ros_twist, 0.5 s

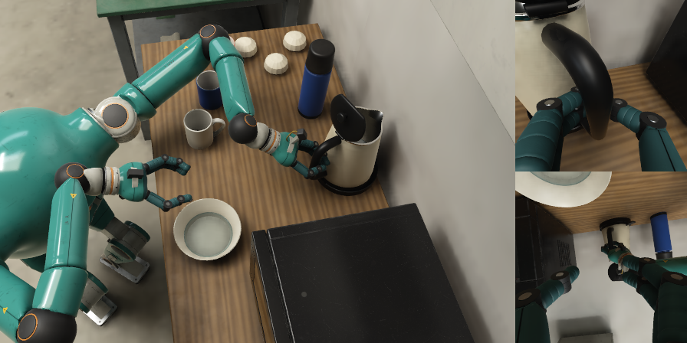R 392 163 212, 64 66 -38, -69 72 8, 54, tips 0 -36 145, 12 35 147, -12 35 147. L 615 432 132, 78 38 -50, 44 -90 0, 0, tips 0 5 142, 12 -7 145, -12 -10 145. Camera 797 -200 1145, -26 44 -86, 83 55 3

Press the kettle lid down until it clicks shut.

right_twist: {linear: {x: 0.012, y: 0.015, z: -0.005}, angular: {x: 0.00, y: -0.02, z: 0.02}}
right_gripper: {position: 0.054}
right_thumb: {thumb_x: 0.000, thumb_y: 0.000, thumb_z: 0.000}
right_index: {index_x: 0.000, index_y: 0.000, index_z: 0.000}
right_middle: {middle_x: 0.000, middle_y: 0.000, middle_z: 0.000}
left_twist: {linear: {x: -0.005, y: 0.003, z: 0.001}, angular: {x: 0.00, y: 0.00, z: 0.00}}
left_gripper: {position: 0.052}
left_thumb: {thumb_x: 0.000, thumb_y: 0.047, thumb_z: 0.006}
left_index: {index_x: 0.000, index_y: -0.039, index_z: 0.003}
left_middle: {middle_x: 0.000, middle_y: -0.035, middle_z: 0.001}
